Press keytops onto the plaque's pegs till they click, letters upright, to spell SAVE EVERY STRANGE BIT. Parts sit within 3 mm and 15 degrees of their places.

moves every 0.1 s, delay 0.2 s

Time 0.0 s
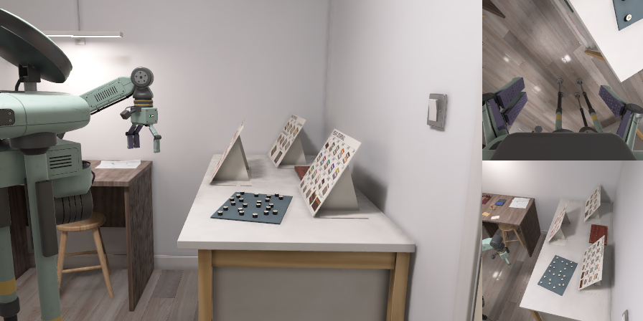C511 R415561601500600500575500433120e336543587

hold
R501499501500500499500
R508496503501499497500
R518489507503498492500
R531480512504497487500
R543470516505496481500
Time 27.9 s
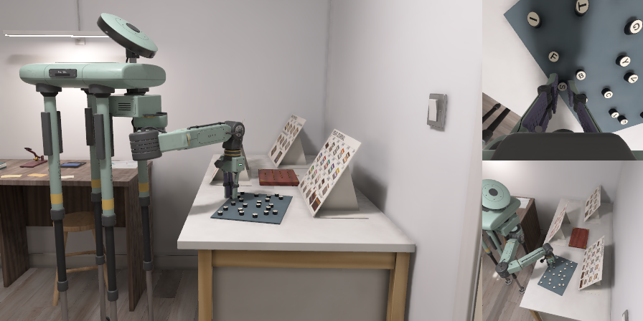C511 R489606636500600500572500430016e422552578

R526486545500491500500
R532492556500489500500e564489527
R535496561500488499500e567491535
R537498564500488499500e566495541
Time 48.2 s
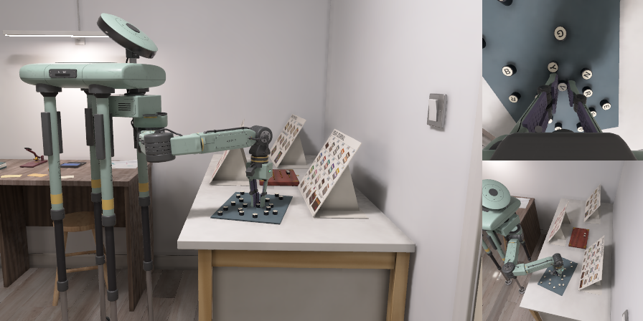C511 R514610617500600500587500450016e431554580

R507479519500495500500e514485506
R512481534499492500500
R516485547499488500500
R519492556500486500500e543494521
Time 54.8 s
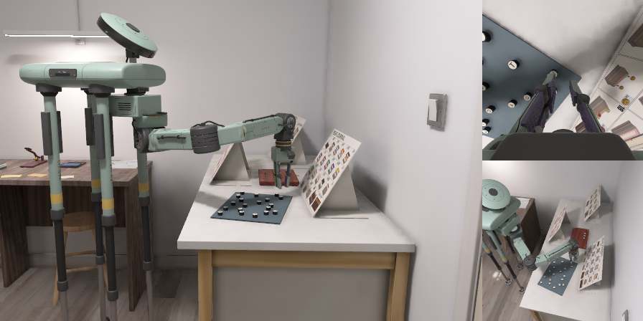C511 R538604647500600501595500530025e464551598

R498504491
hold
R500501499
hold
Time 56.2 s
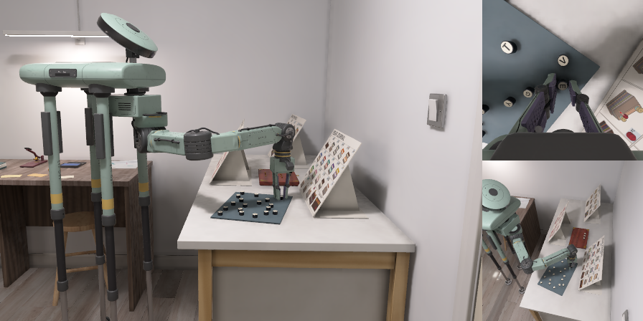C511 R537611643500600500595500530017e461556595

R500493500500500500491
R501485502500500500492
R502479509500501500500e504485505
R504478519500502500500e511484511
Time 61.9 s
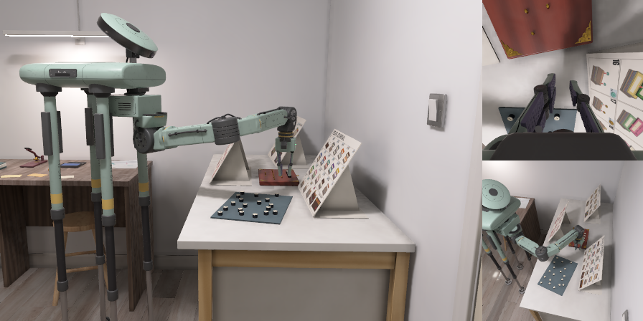C511 R543597680501600500597499476025e478546613

R484500436500508501500e463500462
R484500436500509501500e462502465
R483501435500509501500e461502468
R483501437500508501500e462501473
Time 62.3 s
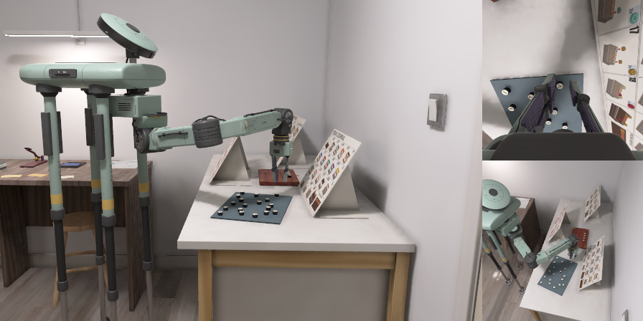C511 R536597653501600500594500465025e462546596

R483501435499508500500e461502475
R484503437499508500500e463503479
R484507437500508500500e463506481
R484512439500508501500e466509484
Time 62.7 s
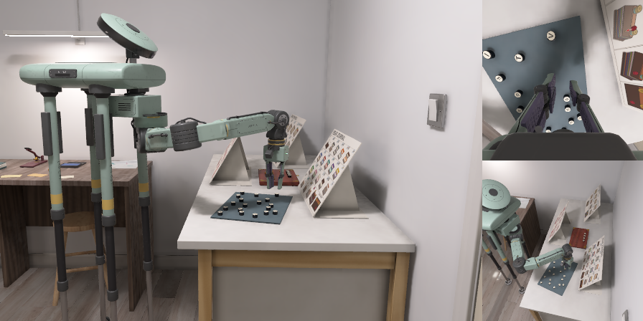C511 R527598623500600500588500453025e445547586

R486515445499507500500e473510488
R489514458499505500500e480507492
R492512468499504500500e486504495
R495508481
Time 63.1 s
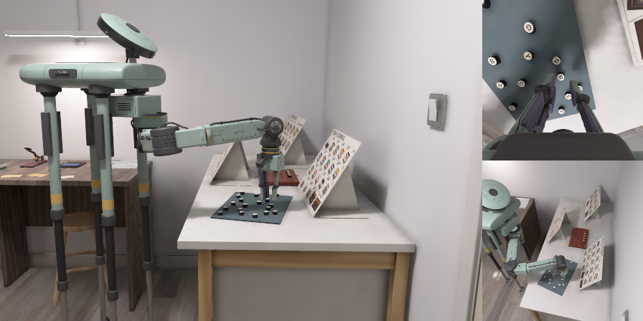C511 R521603602500600500583500444025e433551580

R498504491500501500500
R499502497
hold
hold
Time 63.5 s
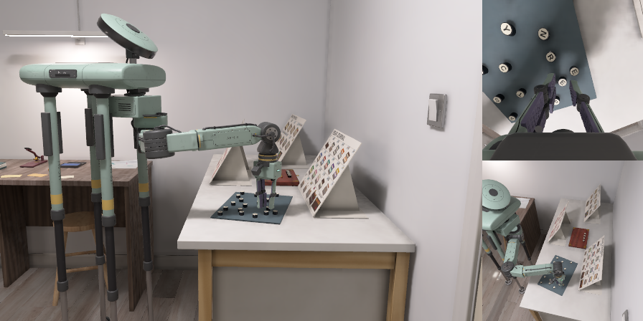C511 R520605595500600500582500442025e430552580

hold
hold
R500505500
R500510500
R500512500
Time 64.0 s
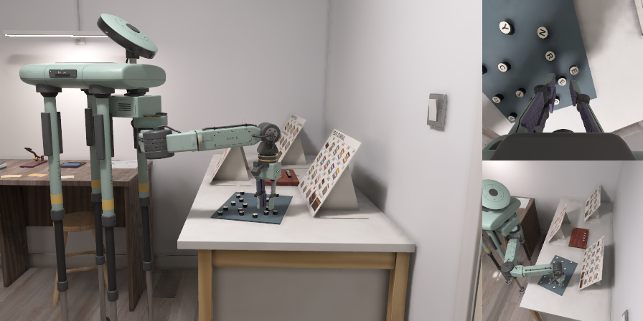C511 R519606595500600500582500442025e430553580

R500511500500500500489
hold
hold
hold
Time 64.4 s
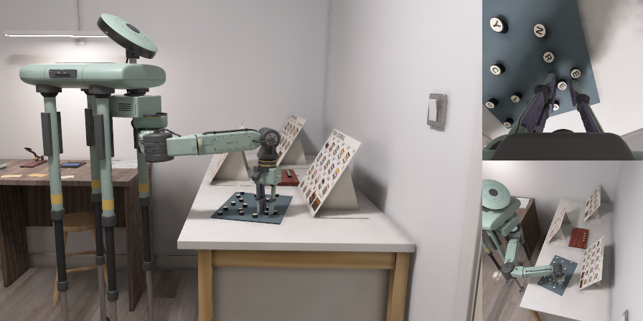C511 R519610595500600500582500442020e430555579

R500499501500500500492
R500493500500500500492
R501485502500500500492
R502480509500501500500
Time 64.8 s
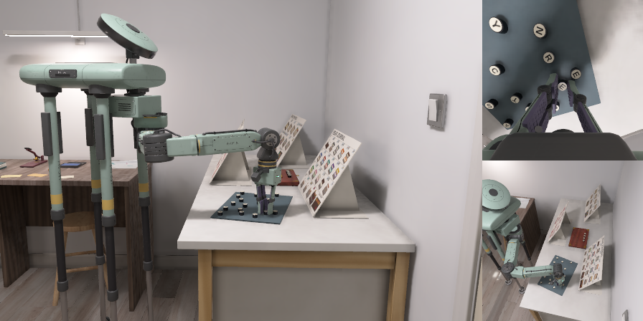C511 R519609595500600500582500442016e430555579

R503478520e509486504
R506481537500502501500e514486506
R509485552500503500500e522488509
R510493562500503500500e528492512
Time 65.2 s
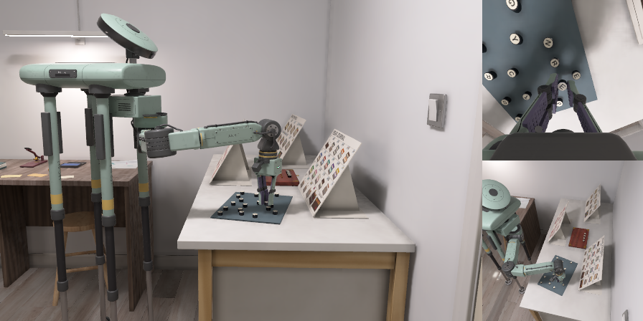C511 R522600606500600500580500440016e434550581

R511497568500503500500e532493515
R511499572500504500500e538496519
R511499570500504500500e539496522
R511500572501504500500e540495526
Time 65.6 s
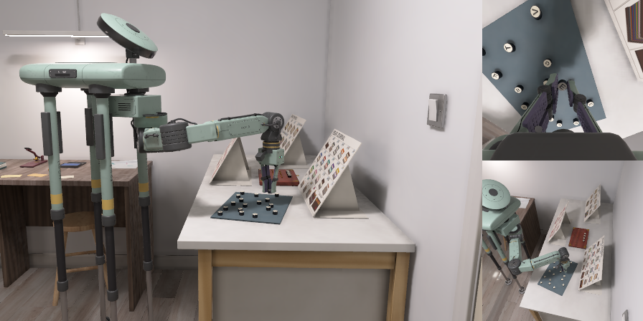C511 R526599634500600499577499436016e447547587

R511501571501504500500e541497530
R511500571501504500500e542498535
R512500572501503500500e542496540
R512500570500503500500e539496543
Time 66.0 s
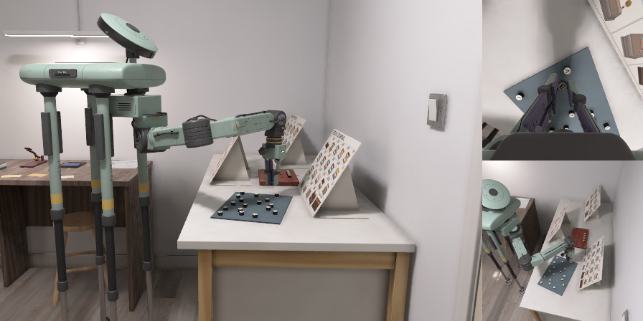C511 R531599661499600500573500432016e465545600

R511500572500504499500e538496548
R511500572501504499500e535498551
R511500571501504499500e531500553
R511500570501504499500e528500557
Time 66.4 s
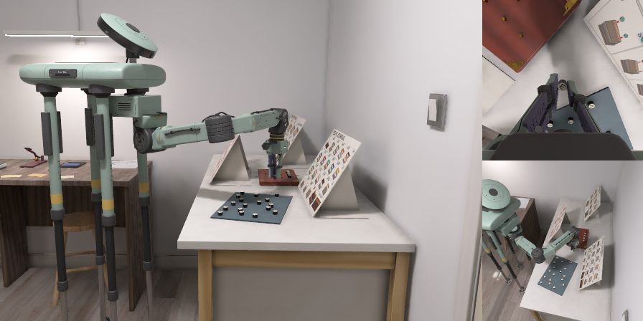C511 R536599691499600499570500428016e482543620

R512500572500504499500e525502562
R512500572500503499500e520502565
R511502569501503500500e515502566
R511503566501504499500e510505565
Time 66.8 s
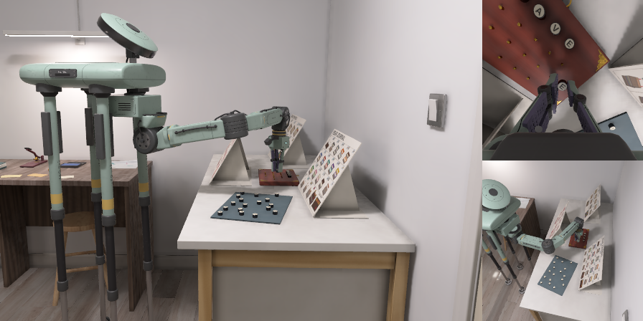C511 R541599721499600499566500425016e493544645

R511505560501503499500e504505560
R509507548500502499500
R507506534500502499500
R504504520
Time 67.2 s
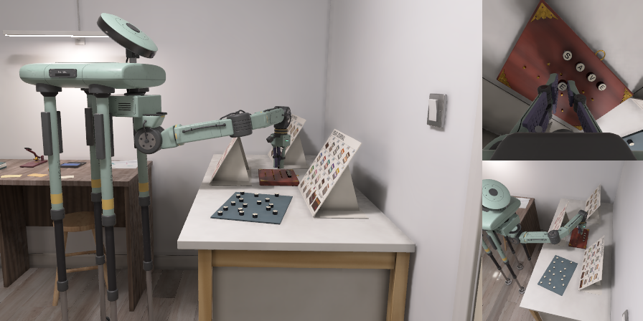C511 R546601746499600499562500422016e495546672

R503502509
R502501502
hold
hold
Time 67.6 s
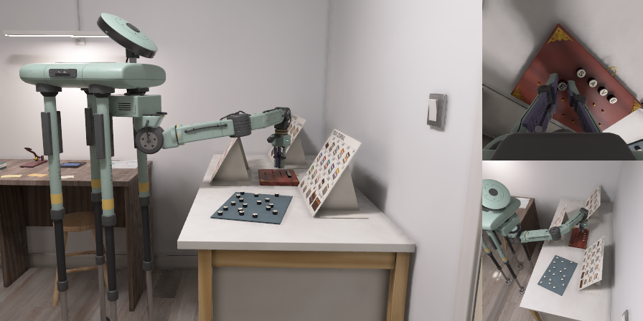C511 R547602752500600500561500421016e495547678

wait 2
R499504500500499500500
R499509500500498500500
R499510499
R500508499
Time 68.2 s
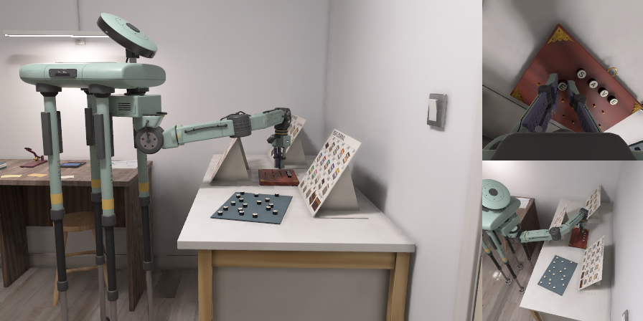C511 R547604752500600500563500422016e495548678

R500506500
R500505500500500500510
R500502500500500500505
R500499500
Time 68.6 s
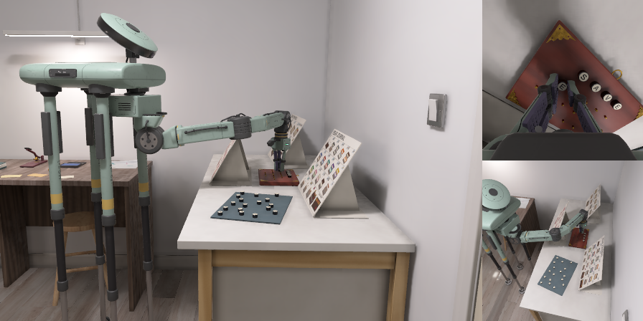C511 R546606751500600500563500422016e496549677

R500494500
R500490500500500500487
R500491500
hold
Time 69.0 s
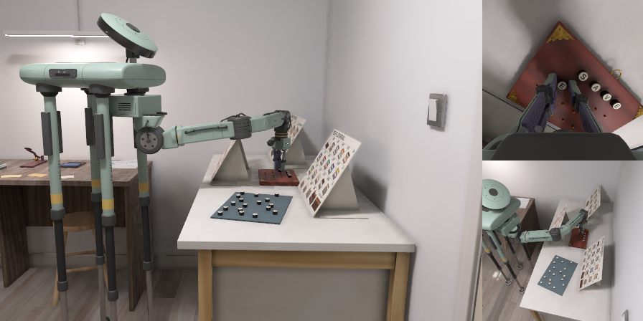C511 R547604751500600500563500422018e495549677

hold
R500501500
R500502500
R500505500
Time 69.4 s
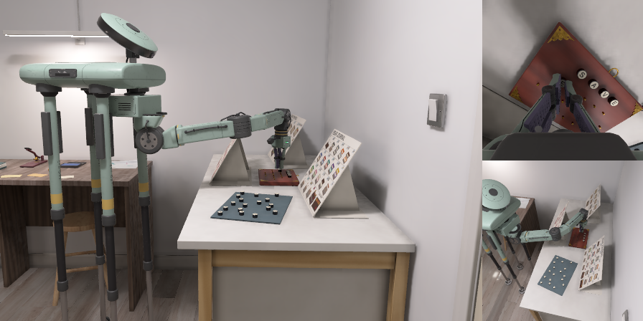C511 R546603751500600500563500422006e495548677

R500512500e500503498
R500519500e501506499
R500518500500500500500
hold
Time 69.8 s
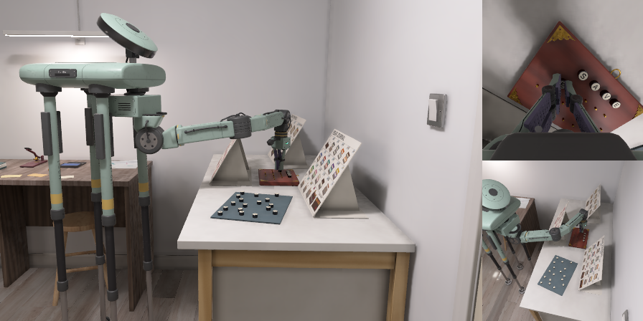C511 R546605752500600500563500422006e495549677

hold
R501504499
R500491498
R499483492500499500500
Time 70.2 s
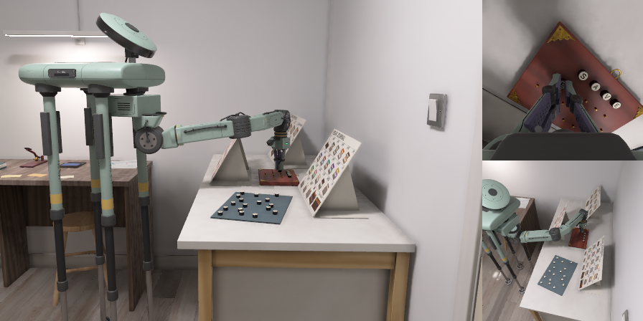C511 R546605751500600500563500422006e495549677

R498479482500498500518
R497485467500497500500e501488467
R496493456500496500500e500490454
R494496445500495500500e497493443
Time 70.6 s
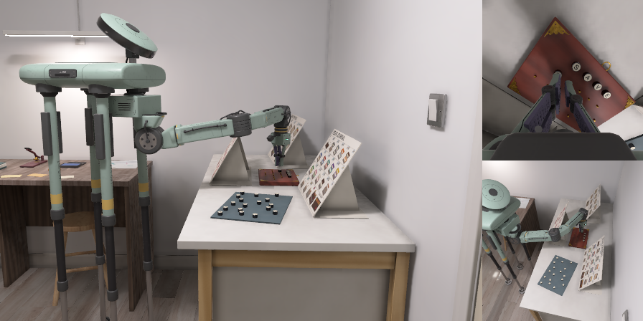C511 R546598744500600500565500424012e495545669

R493498440500494501500e494497442
R493500437500494501500e490499441
R493500437500494501500e486500443
R493500436499494501500e483501446
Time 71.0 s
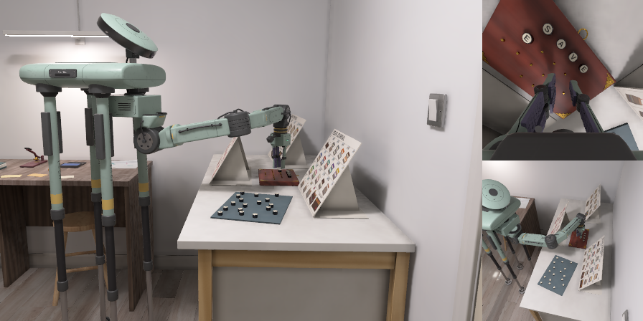C511 R543597720501600500571500429024e492543645

R493500436499494501500e480501449
R493501438500494501500e477502451
R493501437500494501500e474502453
R493503436500493500500e472504455
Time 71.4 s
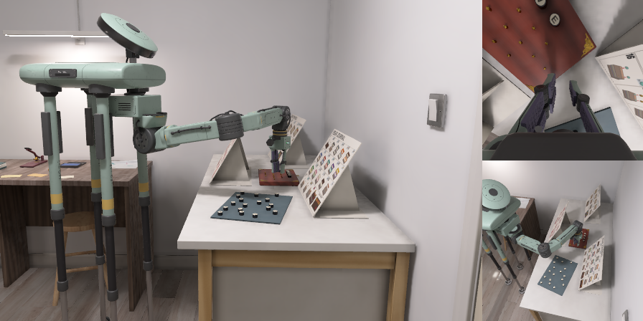C511 R539597691500600500577500437024e484543623

R493508439499493500500e472506460
R494513442499494501500e472508464
R495515448500495501500e474509470
R496514458500496500500
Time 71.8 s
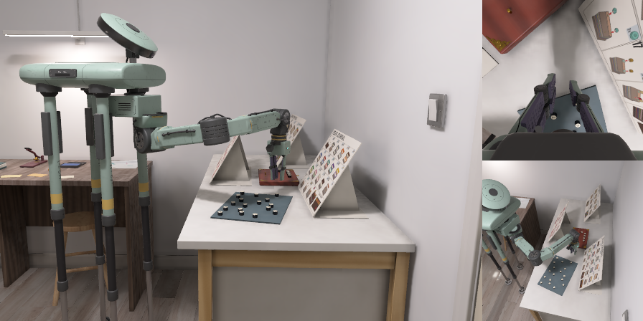C511 R536600668500600500582500443024e471546605

R496512468499497500500
R498508482
R499505491
R500502497
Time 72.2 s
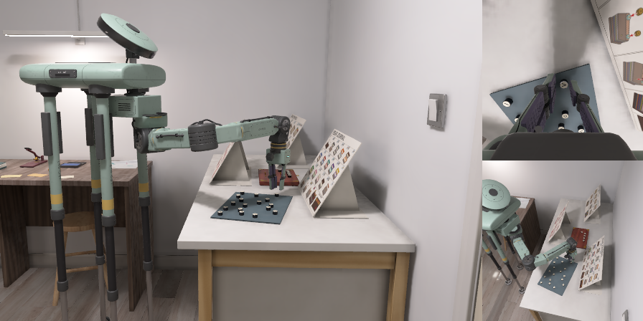C511 R534605654500600500585500447024e464549598

hold
hold
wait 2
R500505500
R500510500
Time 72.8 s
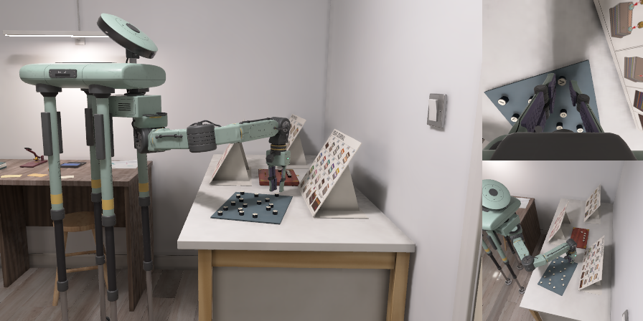C511 R534606654500600500585500447024e464549597

R500512501
R500511500500500500489
R500506500
hold
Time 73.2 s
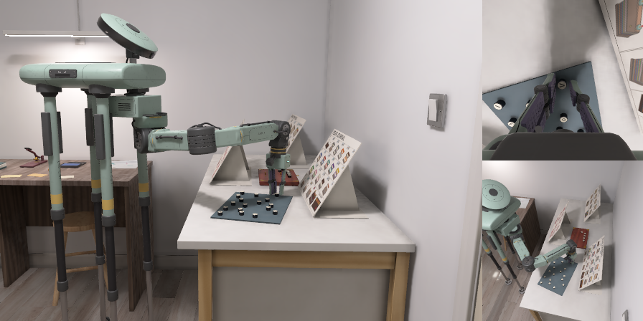C511 R534610654500600500585500447024e464552597

hold
R500499500500500500492
R500493500500500500492
R500485501500501500492e500491501
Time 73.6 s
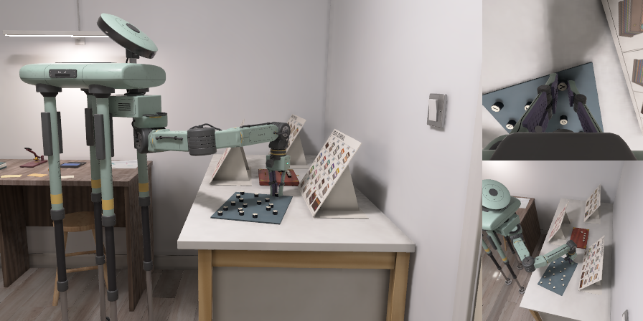C511 R534610654500600500585500447017e464552597

R501479508500506500500e503485505
R502478516500513500500
R503481530500524500500
R505486540500534500500
